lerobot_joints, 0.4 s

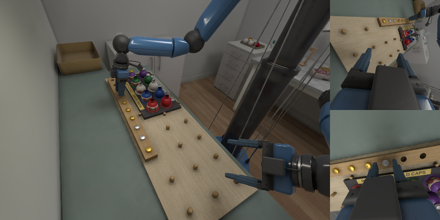R joints 29 25 70 2 -85 -15, 563 -469 71, 17 -4 -98, -24 -97 0, 42. L joints 10 14 87 55 -97 -36, 546 110 166, 12 -81 -58, -64 -51 57, 75. Torso joints 808. Base. Camera 836 129 511, -53 -53 -66, -74 67 7
{"right_j1.pos": 28.7, "right_j2.pos": 25.2, "right_j3.pos": 69.9, "right_j4.pos": 2.5, "right_j5.pos": -85.5, "right_j6.pos": -14.7, "right_grip.pos": 45, "left_j1.pos": 9.6, "left_j2.pos": 14.3, "left_j3.pos": 87.1, "left_j4.pos": 55.2, "left_j5.pos": -97.3, "left_j6.pos": -36.5, "left_grip.pos": 80, "t1.pos": 808.0, "forward.pos": 0.0, "left.pos": 0.0, "turn_left.pos": 0.0}

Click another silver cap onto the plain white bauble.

{"right_j1.pos": 28.8, "right_j2.pos": 25.6, "right_j3.pos": 64.9, "right_j4.pos": 2.5, "right_j5.pos": -80.9, "right_j6.pos": -15.0, "right_grip.pos": 44, "left_j1.pos": 9.6, "left_j2.pos": 14.3, "left_j3.pos": 87.2, "left_j4.pos": 55.2, "left_j5.pos": -97.3, "left_j6.pos": -36.5, "left_grip.pos": 80, "t1.pos": 808.0, "forward.pos": 0.1, "left.pos": -0.1, "turn_left.pos": 0.0}
